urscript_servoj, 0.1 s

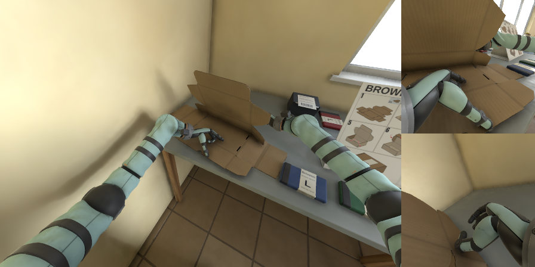R joints 53 54 -28 72 124 -42 31, 687 -232 65, 9 92 -39, 99 -11 -1, 14, tips 17 21 89, 14 59 91, 5 36 63. L joints 67 11 -21 58 105 -80 20, 583 -87 14, -51 -58 -64, -72 70 -6, 65, tips 17 13 102, 12 -91 103, 5 -37 62. Torso joints 144. Base. Head -3 30. Camera 216 -6 456, 71 -4 -70, -5 -100 1
servoj([0.9243, 0.9473, -0.4862, 1.2607, 2.1709, -0.7250, 0.5406]) # right
rq_move(210) # right
set_thumb([0.017, 0.021, 0.089]) # right
set_index([0.014, 0.059, 0.091]) # right
set_middle([0.005, 0.036, 0.063]) # right
servoj([1.1685, 0.1899, -0.3694, 1.0107, 1.8341, -1.4044, 0.3548]) # left
rq_move(51) # left
set_thumb([0.017, 0.013, 0.102]) # left
set_index([0.012, -0.091, 0.103]) # left
set_middle([0.005, -0.037, 0.062]) # left
set_torso([0.144])
set_base([0.000, 0.000, 0.0000])
set_head([-0.0515, 0.5195])

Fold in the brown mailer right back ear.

servoj([0.9008, 0.9479, -0.4952, 1.3038, 2.1288, -0.6668, 0.5439]) # right
rq_move(183) # right
set_thumb([0.014, 0.011, 0.089]) # right
set_index([0.013, 0.059, 0.091]) # right
servoj([1.1579, 0.1816, -0.3687, 1.0021, 1.8158, -1.3866, 0.3288]) # left
rq_move(99) # left
set_thumb([-0.002, -0.004, 0.104]) # left
set_index([0.005, -0.095, 0.099]) # left
set_middle([0.005, -0.036, 0.063]) # left
set_torso([0.143])
set_base([0.000, 0.000, 0.0001])
set_head([-0.0545, 0.5197])
